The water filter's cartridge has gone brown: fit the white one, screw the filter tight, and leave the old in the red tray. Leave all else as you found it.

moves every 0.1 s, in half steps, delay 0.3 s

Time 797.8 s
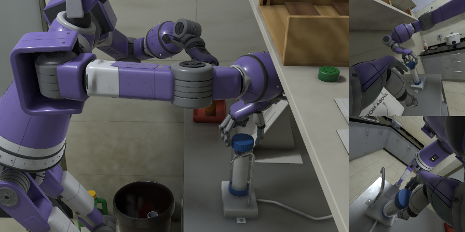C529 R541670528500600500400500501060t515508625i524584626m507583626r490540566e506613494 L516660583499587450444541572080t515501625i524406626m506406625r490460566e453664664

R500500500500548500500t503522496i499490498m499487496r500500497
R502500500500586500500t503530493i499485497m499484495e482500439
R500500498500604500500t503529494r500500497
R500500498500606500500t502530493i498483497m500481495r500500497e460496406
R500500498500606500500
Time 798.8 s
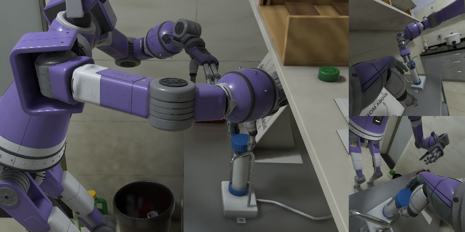C529 R541671528499600499462501592050t515514624i524579625m506579625r490540560e494612468 L516660583499587450444541572080t515501625i524406626m506406625r490460566e453664664

R502500498500580500500t502524495m499485496r500501498
R500500498500570498500t502524496i498487498e482444496 Le502498500
R498500498500562498500m500486497r500501499e490464501
R498500498500564500500t500524496e494492497
R498500498500568502500e501524492
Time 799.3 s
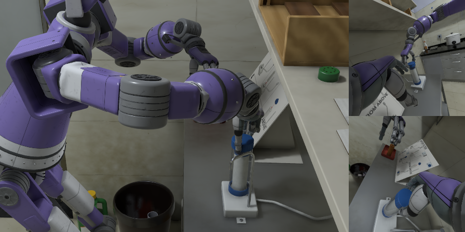C529 R541671528499600500547501588051t516513624i524579625m506579625r490542557e482602455 L516660583499587450444541572080t515501625i524406626m506406625r490460566e453664664

R500500498500572500500e508542497 Le500498500
R500498498498576498500t502525495i498486498m499484496e517542506
R500498498498570498500
R500498498500564500500
R500498498500562500500
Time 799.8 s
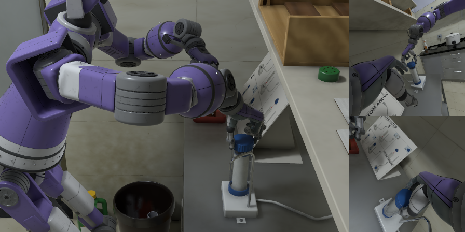C529 R541671528499600500589500545051t515513625i524579625m507579626r490543556e482602455 L516660583499587450444541572080t515501625i524406626m506406625r490460566e453664664

R500498498500562500500
R501498496498564500500t506525496i498487498e536494545
R499498496498552502500
R498498498500528502500t511524496i497488498m499486496
R500498500500512500500t514523497i497489498m500487497
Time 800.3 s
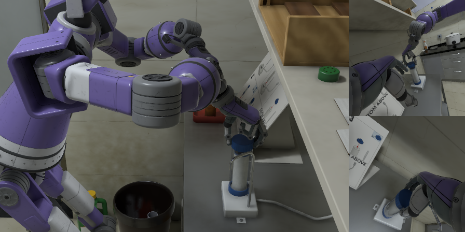C529 R541671528500600501599500487051t511513624i525578625m506579626r490543556e489606462 L516660583499587450444541572080t515501625i524406626m506406625r490460566e453664664

Rt516522497m500488497
Rm499488497
Rt517522497i496490498
hold
hold
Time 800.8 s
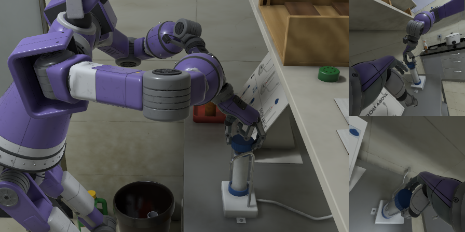C529 R542671528501600500593499464050t508513624i526578625m507578626r490543556e493605467 L516660582499587450444541572080t515501625i524406626m506406625r490460566e453664664

Rt514525495i497488498
Rt514527495i497487498m499486497
R498498500t514528494m499486496
hold
R498498500t515527495i497486498
hold
Rt515525495i497486498
hold
Rt509515498i498492499m499492498
R498496500t501503500i500499500m500499500
Rt499499500i500501500m500501500
R498496500t500499500i500501500m500501500
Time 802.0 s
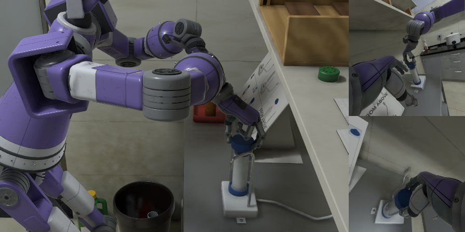C529 R541671528500600500594500465051t513513624i525578626m506578626r490543556e493605467 L516660583499587450444541572080t515501625i524406626m506406625r490460566e453664664

R500486500t500498500i499502500m500501500
R500466500t500498500i499502500m500502500
R498448498t501494500i499506500m500506500r500499503e492470499
R495442493500500502500t501490500i500511500m500511500r500498506e487466492
R489444476t502487500i500514500m500515499r500498508e477470479
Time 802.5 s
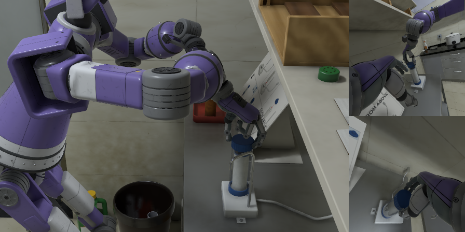C529 R541668528500600500593500463056t513510624i525581626m506581626r490543556e493605467 L516660583499587450444541572080t515501625i524406626m506406625r490460566e453664664

R473456446499498504500t501489500i500512500m500512499
R458460422499498504500r500500504
R447468410t501498500
R443474410i499500500
R442478416500502498500r500500501
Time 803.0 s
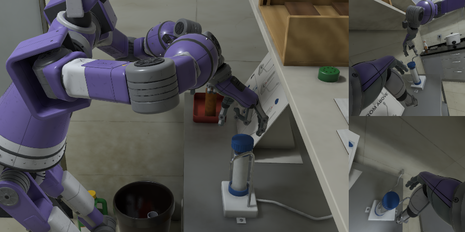C529 R537654520499600500593501464088t514495624i524599626m506598625r490540564e487598461 L516660583499587450444541572080t515501625i524406626m506406625r490460566e453663664

R449480429501502496500
R473490462
hold
hold
hold
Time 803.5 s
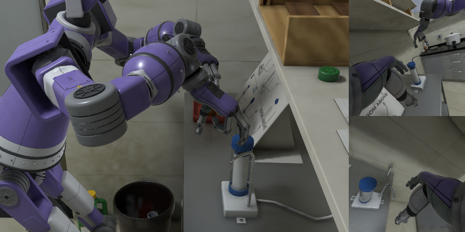C529 R523648498501600501593500463090t515495625i523599626m506599625r490541566e463603442 L516660582499587450444541572080t515501625i524406626m506406625r490460566e453664664

hold
hold
hold
hold
hold
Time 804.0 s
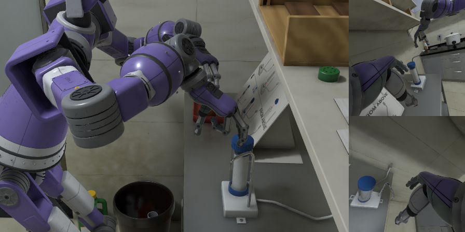C529 R523648498500600500593500463090t515495625i523599626m506599625r490541566e461603441 L516660582499587450444541572080t515501625i524406626m506406625r490460566e453664664

hold
R500502498
hold
hold
hold
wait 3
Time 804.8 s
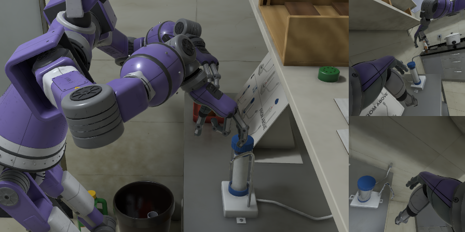C529 R523648498500600500593500463090t515495625i523599626m506599625r490541566e461603441 L516660583499587450444541572080t515501625i524406626m506406625r490460566e453663664

hold
hold
hold
hold
hold
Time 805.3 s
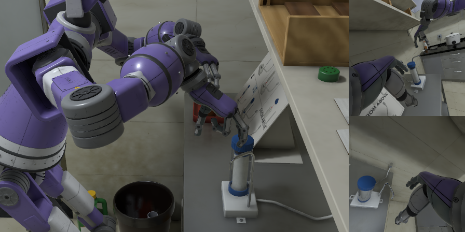C529 R523648498500600500593500463090t515495625i523599626m506599625r490541566e461603441 L516660583499587450444541572080t515501625i524406626m506406625r490460566e453663664

done
